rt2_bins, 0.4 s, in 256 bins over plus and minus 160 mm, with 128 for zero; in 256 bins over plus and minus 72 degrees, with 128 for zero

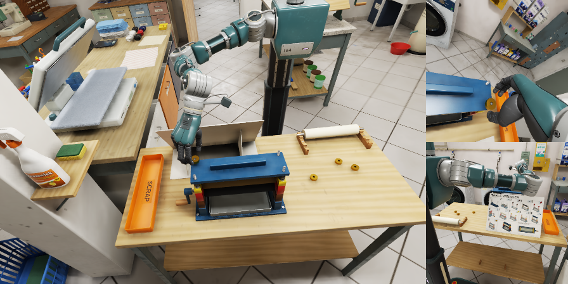R 620 -409 1102, 2 -1 -100, 90 -43 3, 43, tips 16 18 125, 24 76 126, 6 76 125, -10 40 66, -21 39 60. Base. Camera 1090 -277 1630, -70 -10 -71, -4 99 -10

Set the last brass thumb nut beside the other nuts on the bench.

0 127 129 111 128 128 128 167 127 134 128 128 123 128 128 123 128 128 128 128 128 128 128 128 128 128
